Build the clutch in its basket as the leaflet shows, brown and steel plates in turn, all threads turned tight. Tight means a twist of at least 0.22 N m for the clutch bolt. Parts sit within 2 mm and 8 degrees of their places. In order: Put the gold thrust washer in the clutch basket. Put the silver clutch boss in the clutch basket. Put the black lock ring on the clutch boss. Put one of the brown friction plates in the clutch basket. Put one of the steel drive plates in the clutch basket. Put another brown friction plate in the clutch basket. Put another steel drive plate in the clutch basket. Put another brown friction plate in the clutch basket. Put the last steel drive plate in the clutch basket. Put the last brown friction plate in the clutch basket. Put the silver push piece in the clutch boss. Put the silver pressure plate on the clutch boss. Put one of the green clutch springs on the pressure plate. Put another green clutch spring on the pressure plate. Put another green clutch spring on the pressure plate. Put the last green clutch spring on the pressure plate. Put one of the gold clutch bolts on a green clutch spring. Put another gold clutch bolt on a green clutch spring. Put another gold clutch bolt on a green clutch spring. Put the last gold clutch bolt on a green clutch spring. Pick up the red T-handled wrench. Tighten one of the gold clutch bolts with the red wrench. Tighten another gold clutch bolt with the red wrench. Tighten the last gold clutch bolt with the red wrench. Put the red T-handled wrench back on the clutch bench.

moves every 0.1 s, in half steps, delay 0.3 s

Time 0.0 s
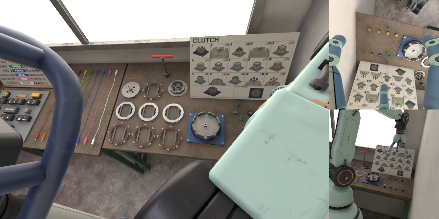C560 R562624305500600499411500545142t500418647i571541647m429541647e502542245

hold
B500502501
B501506505
B502511510
B502516515
B503522520
B503527524
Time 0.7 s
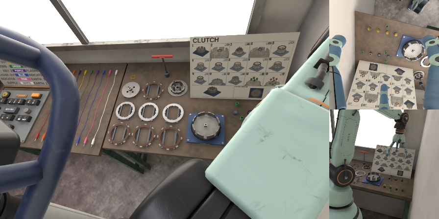C560 R560624306500600500410500544142t500418647i571541647m429541647e501542246

B504530527
B504532530
B504535532
B504537533
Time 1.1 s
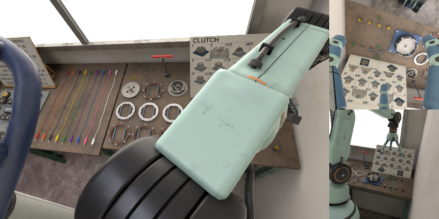C560 R547624316500600499408500538142t500418647i571541647m429541647e493542251

B504537533
B504536532
B504534531
B504532529
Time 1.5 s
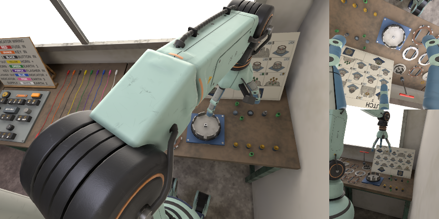C560 R526624329500600499404500529142t500418647i571541647m429541647e478542259

B504529527
B503525523
B502520519
B502515514
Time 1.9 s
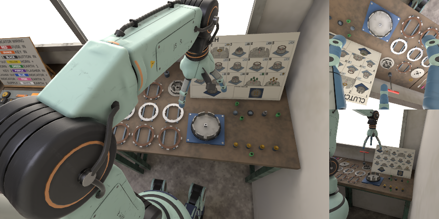C560 R504624340500600499402500520142t500418647i571541647m429541647e463542266

B502510509
B501505504
hold
hold
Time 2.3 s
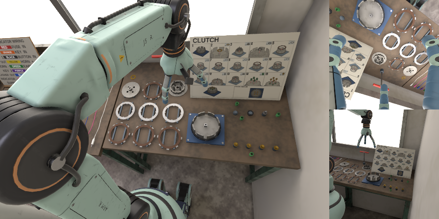C560 R492624344500600499401500515142t500418647i571541647m429541647e454542269

hold
hold
hold
hold
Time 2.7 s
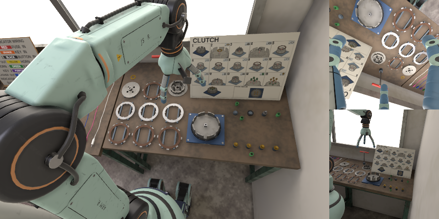C560 R491624345500600499401500515142t500418647i571541647m429541647e452542269

R493506508t500503500i497498500m503498500
R485514518t500512500i490494500m510494500
R476522527500502500500i490494500m510494500
R470526532t500510499i491495499m509495499
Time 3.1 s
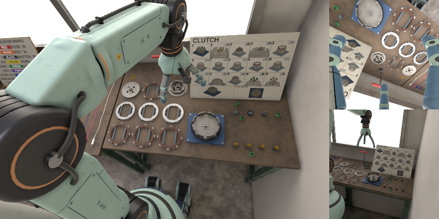C560 R491624345500600499401500515142t500418647i571541647m429541647e452542269

R464530538500504500500t500507499i491495499m509495499
R460534543500508500500t500506500i490495500m510495500
R458536544501510502500t500506500i489494500m511494500
R460536543501510502500t500506500i489494500m511494500
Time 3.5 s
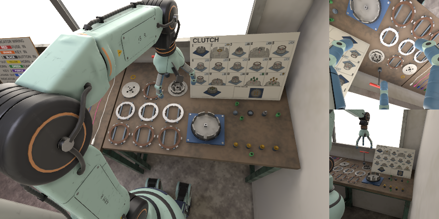C560 R485629351500600499401500516120t500431646i559534647m441534647e453543273

R460536543503512501500t500507500i490494500m510494500
R460534543502514499500t500508500i490494500m510494500
R461534542500514500500t500509500i490494500m510494500
R460536543501514502500t500509500i490494500m510494500
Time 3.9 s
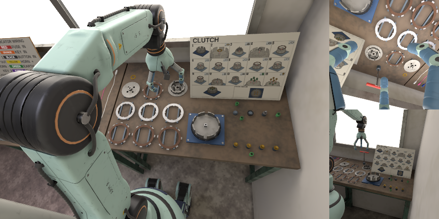C560 R476637361500600499403500523096t500439646i546527646m454527646e454546281

R460536543501516502500t500509500i490494500m510494500
R460534543500516500500t500511500i490494500m510494500
R460536543500514500500t500512500i490494500m510494500
R461536542503514501500t500512500i490494500m510494500
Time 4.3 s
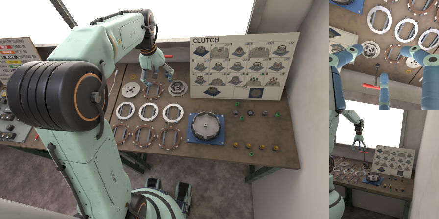C560 R468644370500600499406500534072t500450646i535520647m465520647e454549289

R461536542503514501500t500512500i496497500m504497500
R461534542501514502500t500512500i496498500m504498500
R460536543500514500500t500503500
R460536543500514500500t500510496i483491493m517491493
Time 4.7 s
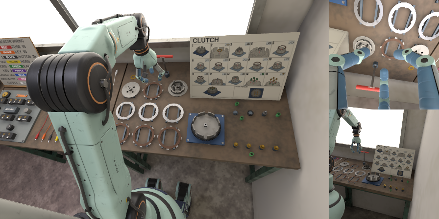C560 R460651378500600499410501543048t500462647i525514647m475514647e452555299

R460536540500514500500t500504500i499499500m501499500
R459536541503514501500t500512496i487492493m513492493
R461536542503516501500t500499502i507504503m493504503
R461538542501516502500t500499501
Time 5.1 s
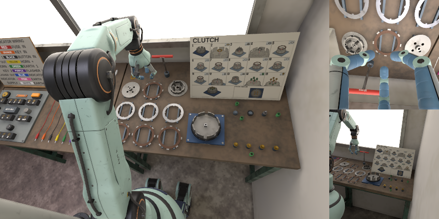C560 R450660388500600498416501554025t500474645i515509644m485509644e450562308

R461538542500514500500t500496503
R460536543500514500500
R461536542503514501500
R461536542503514501500
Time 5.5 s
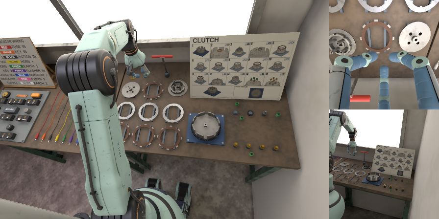C560 R442668397500600499422501563028t500477646i518511646m482511646e446570317

R461538542500514500500
R461538542500514500500
R460538540503512501500
R461538542503512501500
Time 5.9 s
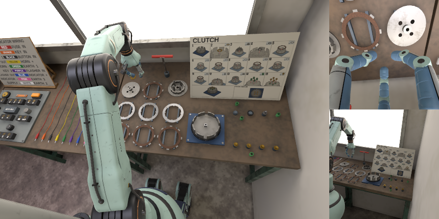C560 R433676407500600499430501571031t500476647i520512647m480512647e442581325

R461540542500510500500
R463542541500506500500
R466540537503504501500
R472534532
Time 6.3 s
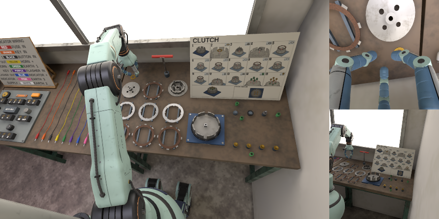C560 R425684416500600499437501577032t500476647i520512647m480512647e437595333

R480526522
R489522513500502500500
hold
R498504501
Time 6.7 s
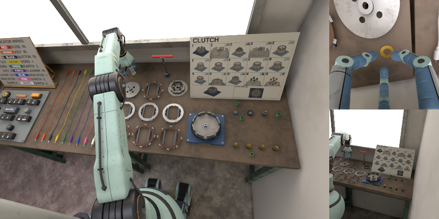C560 R418692423500600499439501579032t500476647i520512647m480512647e433614338

hold
hold
R502518499
R502536499
R502532499
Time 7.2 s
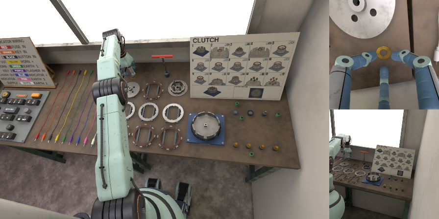C560 R417694424500600499439501580032t500476647i520512647m480512647e431621339

R500518500
R500508500
hold
hold
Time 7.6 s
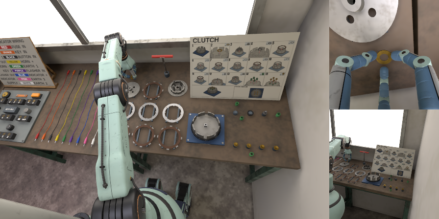C560 R417700424500600499439501580032t500476647i520512647m480512647e432623340

R500502500t500506500i496498500m504497500
R500500500
Ri496497500m504497500
Rt500506500i496497500m505498500
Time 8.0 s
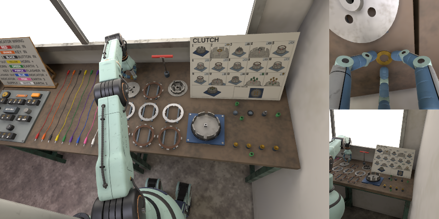C560 R417700424500600499439501580031t500476647i520512647m480512647e432624340

Rt500506500i496497500m504498500
R500500500t500506500i495497500m505498500
Rt500502499i498499499m501499499
Rt500504497i494497497m505497497
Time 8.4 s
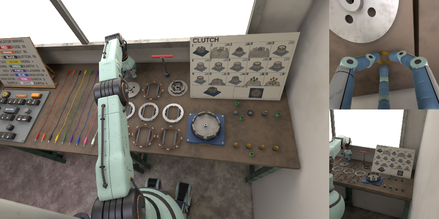C560 R417700424500600499439501580019t500484647i516509647m485509647e432623340

Rt500507496i490494495m509494495
Rt500510495i487493493m512493493
hold
hold
Rm512493494
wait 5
